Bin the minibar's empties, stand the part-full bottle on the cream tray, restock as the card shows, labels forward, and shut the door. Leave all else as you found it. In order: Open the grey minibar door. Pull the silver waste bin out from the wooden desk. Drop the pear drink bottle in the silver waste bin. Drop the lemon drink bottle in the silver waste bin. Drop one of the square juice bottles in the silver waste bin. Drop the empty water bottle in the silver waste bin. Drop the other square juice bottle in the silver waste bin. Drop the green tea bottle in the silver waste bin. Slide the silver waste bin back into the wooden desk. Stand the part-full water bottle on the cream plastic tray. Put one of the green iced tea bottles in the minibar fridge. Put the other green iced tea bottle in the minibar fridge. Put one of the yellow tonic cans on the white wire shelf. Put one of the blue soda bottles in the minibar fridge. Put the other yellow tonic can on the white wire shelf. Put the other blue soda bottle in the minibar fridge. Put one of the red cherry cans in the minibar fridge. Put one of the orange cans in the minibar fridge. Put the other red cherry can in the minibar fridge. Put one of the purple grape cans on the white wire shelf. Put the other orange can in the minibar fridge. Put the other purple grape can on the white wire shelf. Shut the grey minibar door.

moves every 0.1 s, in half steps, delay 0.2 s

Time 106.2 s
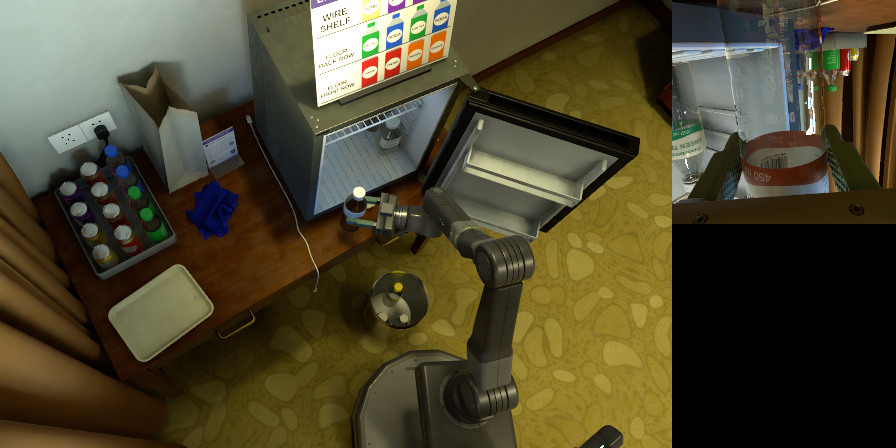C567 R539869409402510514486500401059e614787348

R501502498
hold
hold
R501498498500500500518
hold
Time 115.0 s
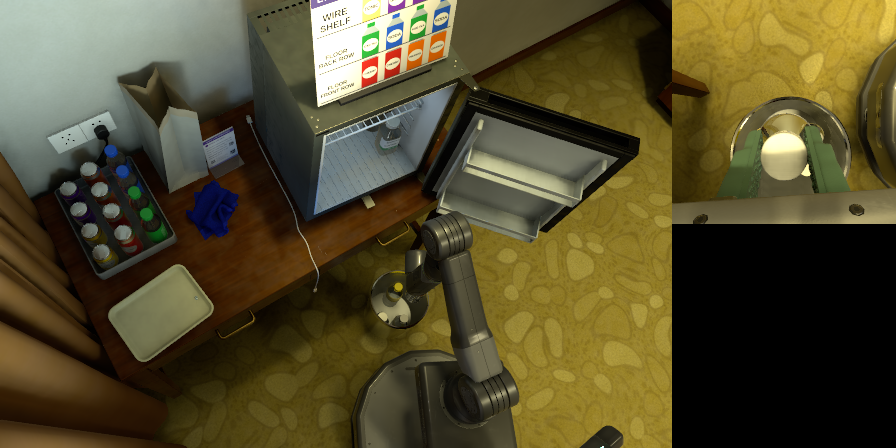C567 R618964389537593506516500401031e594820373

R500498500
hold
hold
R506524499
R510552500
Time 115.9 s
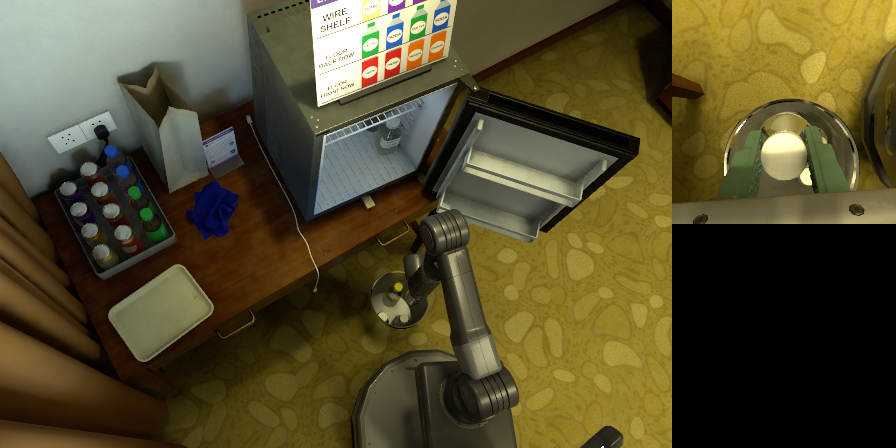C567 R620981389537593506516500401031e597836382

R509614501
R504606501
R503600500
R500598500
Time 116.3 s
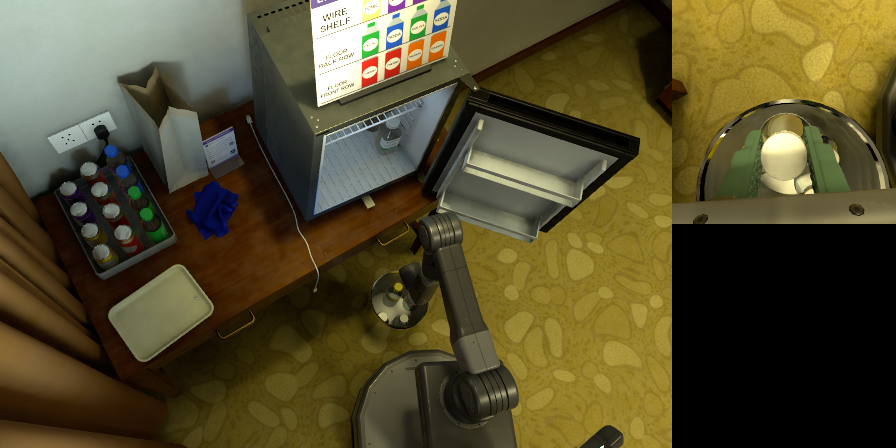C567 R622999390537593506516500401031e601861390

R498598499
R498592499
R500572500
R500552500
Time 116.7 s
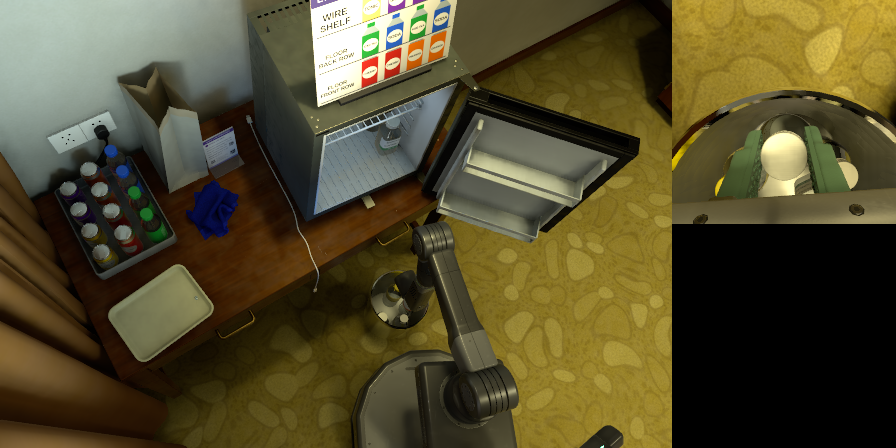C567 R622999390537593506516500401031e601883391

R500534500
R500522500
R499510502
hold
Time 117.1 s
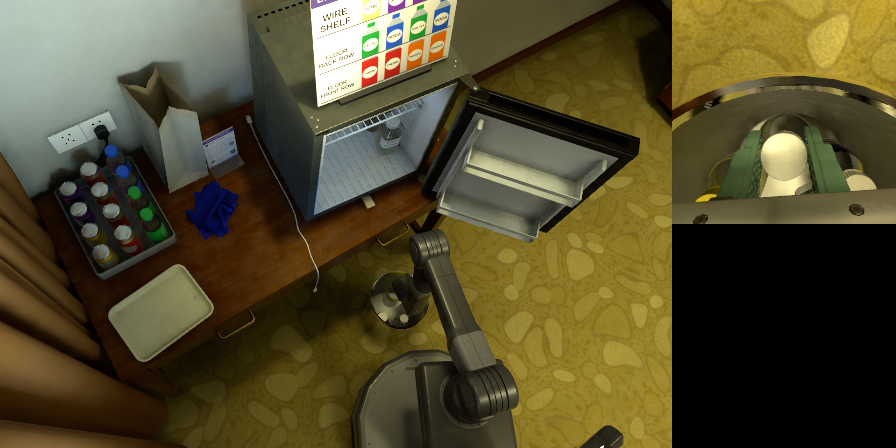C567 R622999390537593506516500401031e601891390

hold
hold
R501500498500500500525
hold
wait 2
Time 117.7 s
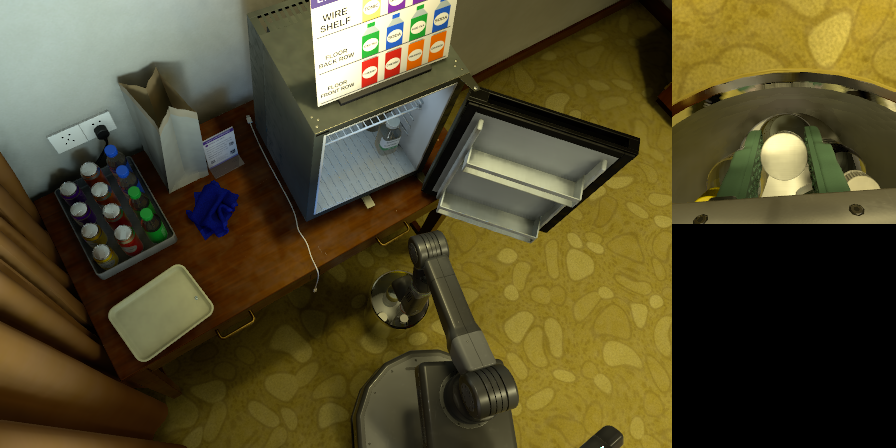C567 R622999390537593506516500401032e601892390

R500498500
hold
hold
hold
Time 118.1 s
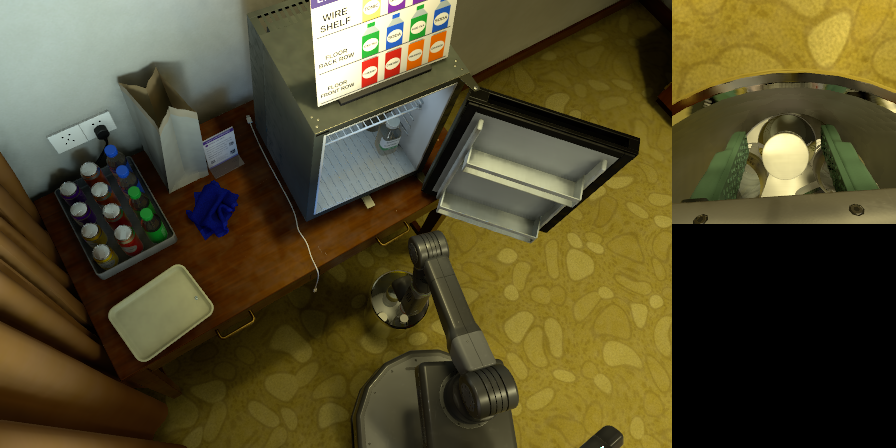C567 R622999390537593506516500401056e601892390

hold
R494474498
R487450498
R491428499
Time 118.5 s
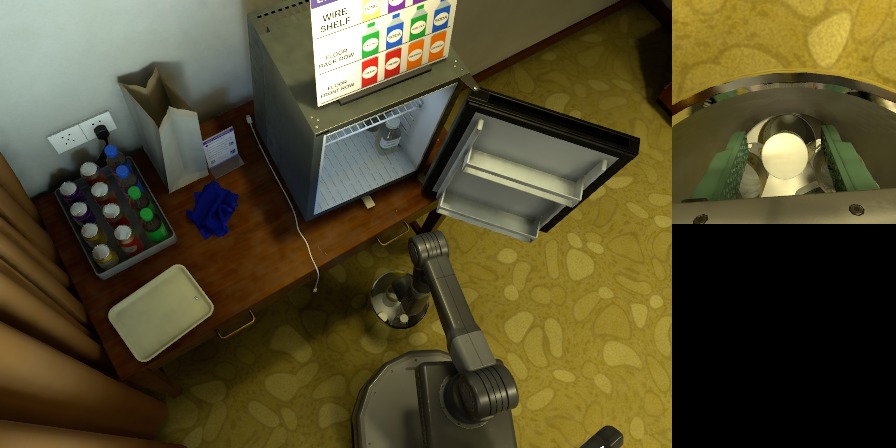C567 R622999390537593506516500401056e601890390

R500416497
R506398499
R507384500500502500500
R504378501500504500500
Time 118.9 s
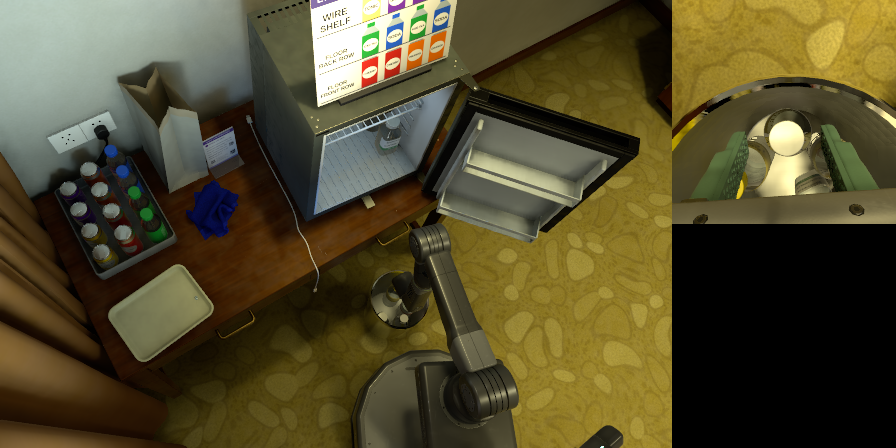C567 R621999389537593506516500401056e600872391

R501380498500510503500
R492386497498520506500
R484392499499528509500
R477398498500534510500
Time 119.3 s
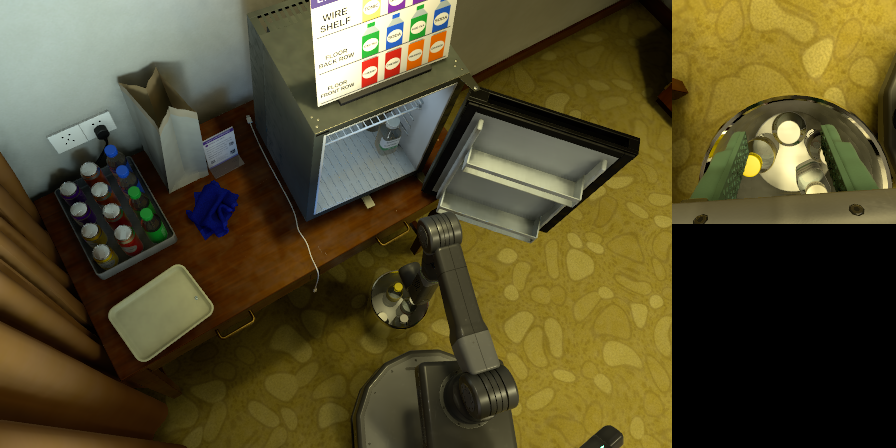C567 R621994390535593504511501401056e599845386

R475400497500538510500
R470394498501542513500
R465384498502546514500
R462378498502548514500
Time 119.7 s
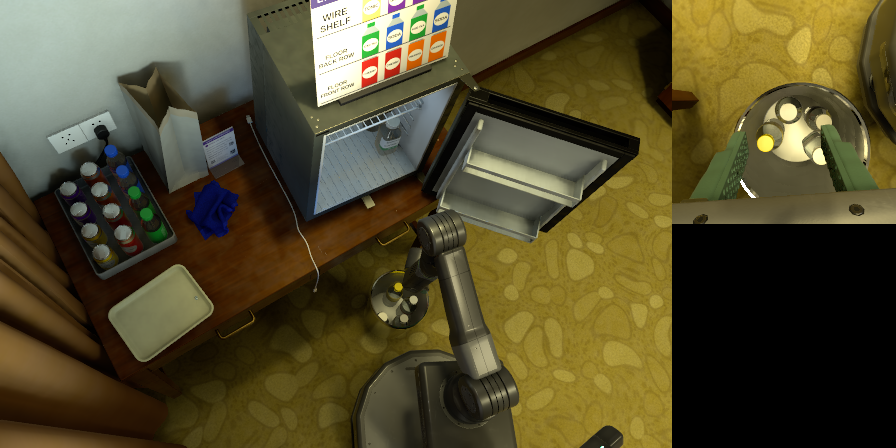C567 R616971390527596496485501401056e593822374

R463376501505548513500
R464374502507550515500
R464372502507550515500
R464372506508548513500
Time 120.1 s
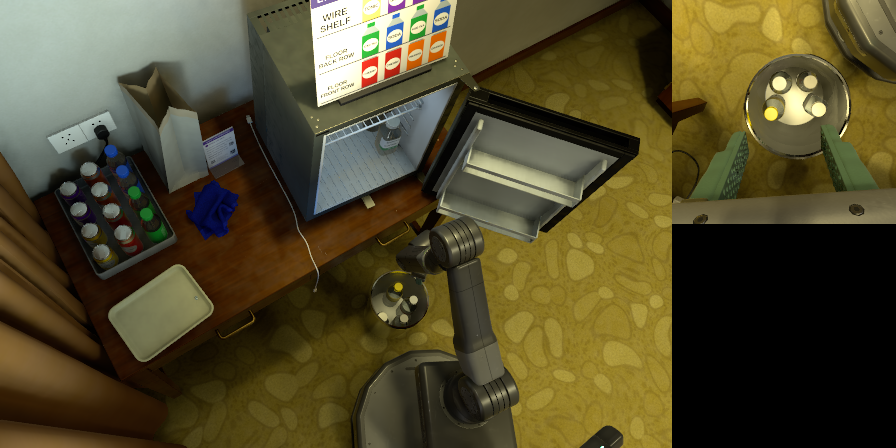C567 R608945390515599493451501413056e599799357

R463374511512548514500
R460376518517548514500
R457378526520548517500
R455382539527546517500
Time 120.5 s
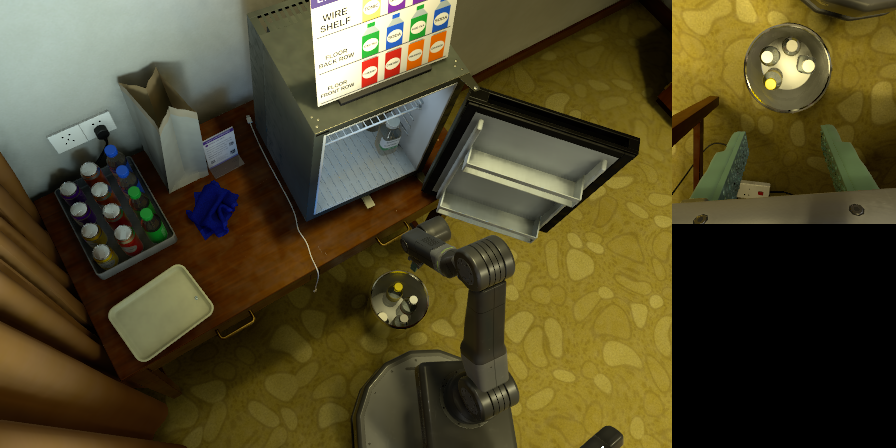C567 R600917392502600499423501437056e607782336

R453386550533542516500
R450390560538540515500
R451394570546538515500
R450404578548534512500
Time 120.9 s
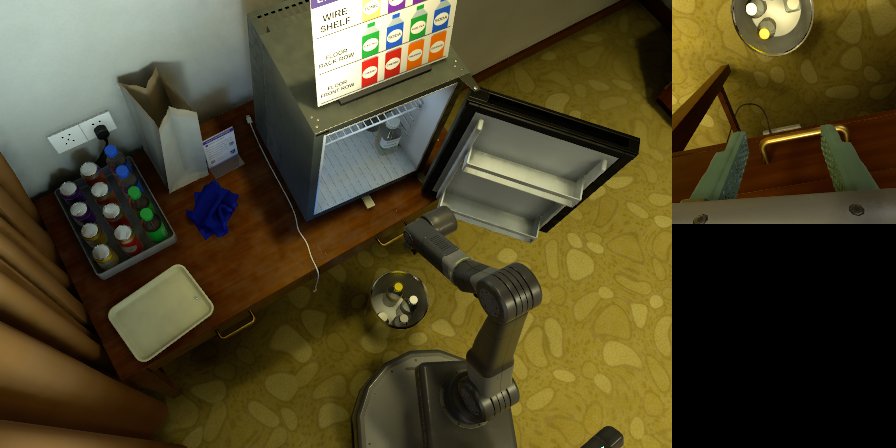C567 R590892401493598521406501466056e612773319

R454414580549530510500
R458424578547526506500
R461432570544524504500
R462436568545522502500
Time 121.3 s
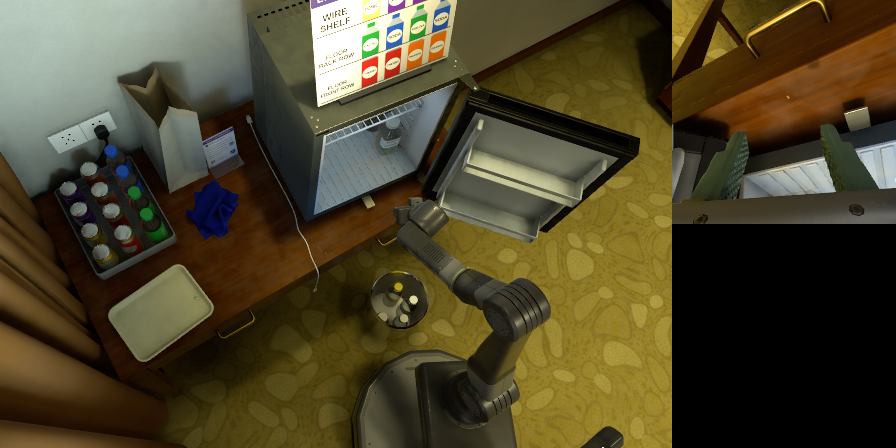C567 R580872418495583555400501491056e611772315

R461434573549520500500
R459426583554524496500
R457420592555526495500
R469434593545520495500
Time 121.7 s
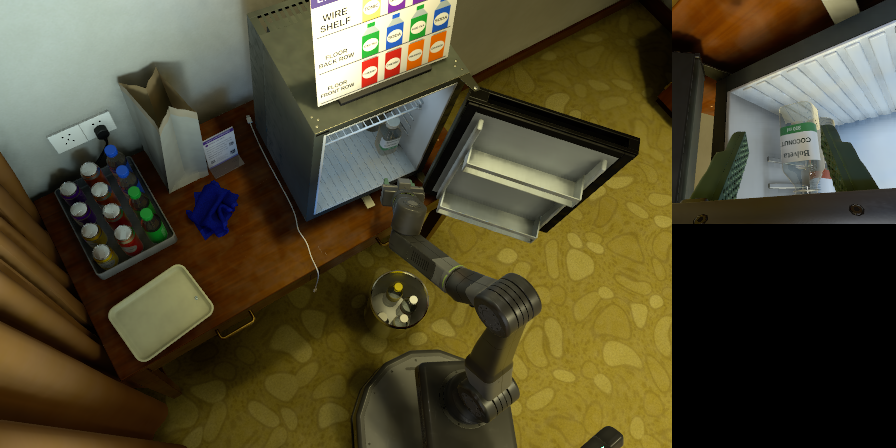C567 R571857433507560579400500508056e606776322

R486456586531514495500
R502478570518508495500
R510492551507502497500
R510496527
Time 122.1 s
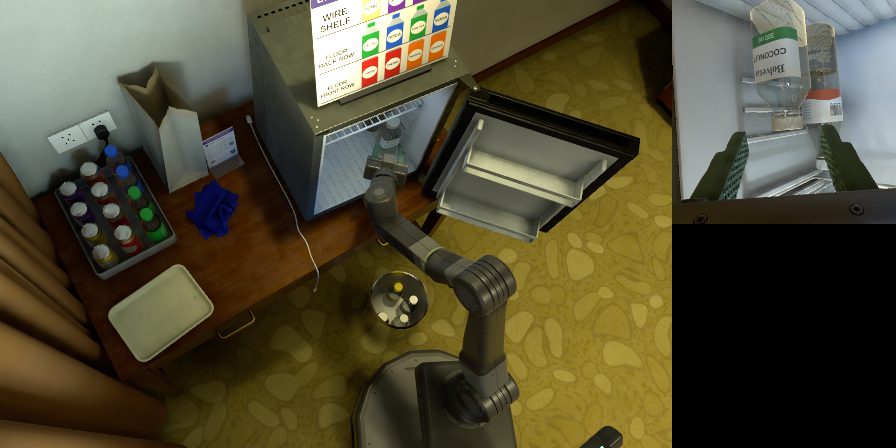C567 R565844452521535591402500522056e599783334

hold
hold
hold
hold
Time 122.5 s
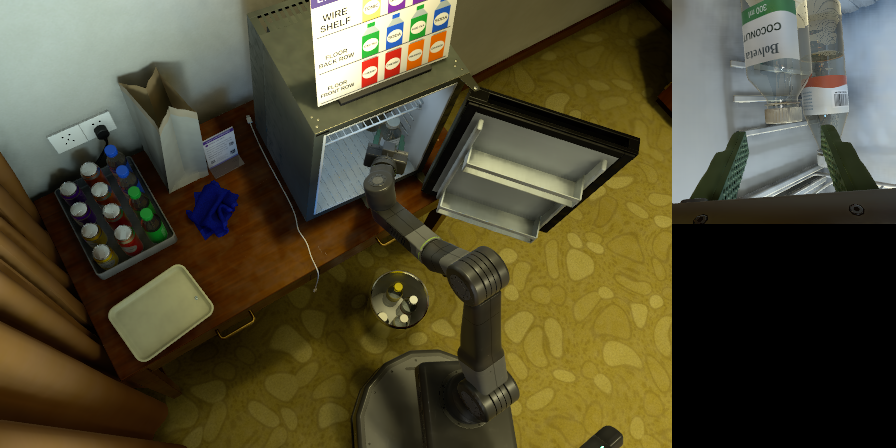C567 R567844458521534592402500522056e599784336

hold
hold
R504500498
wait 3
R507506522
R512516545
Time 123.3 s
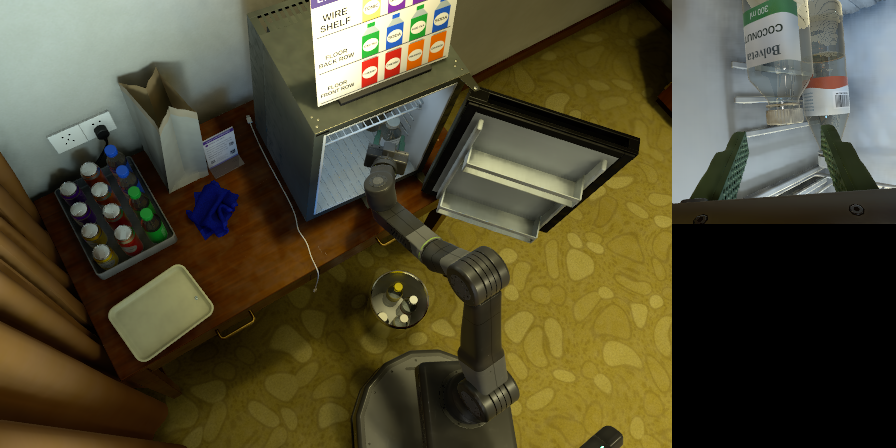C567 R567844458521534592403500522056e599784336

R515522559
R516518558
R514516549
R512512538
